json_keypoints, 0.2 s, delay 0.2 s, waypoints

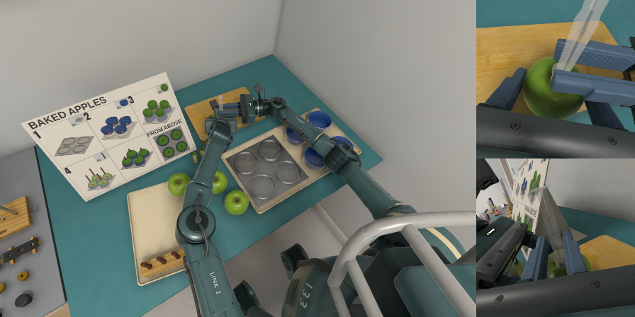R 726 -105 113, 47 88 -1, 88 -47 -1, 21. L 727 -104 65, 70 -42 -57, -52 -86 0, 77. Base. Camera 195 177 774, 42 -29 -86, -54 -84 2
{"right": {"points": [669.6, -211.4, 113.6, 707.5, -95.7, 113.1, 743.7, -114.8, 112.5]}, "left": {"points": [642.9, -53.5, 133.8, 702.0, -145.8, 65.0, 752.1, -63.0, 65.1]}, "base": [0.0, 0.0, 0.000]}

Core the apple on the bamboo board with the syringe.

{"right": {"points": [672.1, -208.3, 150.6, 709.6, -92.4, 151.0, 745.9, -111.4, 150.7]}, "left": {"points": [643.3, -53.7, 132.2, 704.9, -141.6, 63.1, 749.7, -67.0, 63.1]}, "base": [0.1, -0.3, 0.000]}
